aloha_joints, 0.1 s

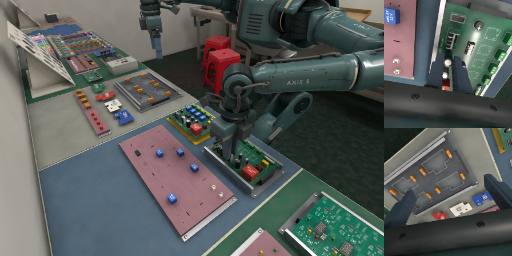R joints 98 14 -83 80 -84 101 -113, 485 -22 205, 0 0 -100, 0 100 0, 110. L joints 78 84 -86 110 85 -83 135, 377 428 53, 0 2 -100, -94 -33 -1, 15. Torso joints 336. Base. Camera 572 768 454, -20 -75 -63, -96 29 -4
[1.359, 1.469, -1.501, 1.914, 1.488, -1.453, 2.362, 0.13, 1.716, 0.246, -1.443, 1.398, -1.458, 1.754, -1.970, 1.00, 0.336, 0.000, 0.000, 0.000]

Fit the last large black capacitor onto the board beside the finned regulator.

[1.352, 1.468, -1.504, 1.912, 1.484, -1.443, 2.362, 0.07, 1.716, 0.246, -1.443, 1.398, -1.458, 1.754, -1.970, 1.00, 0.336, 0.000, 0.000, 0.000]
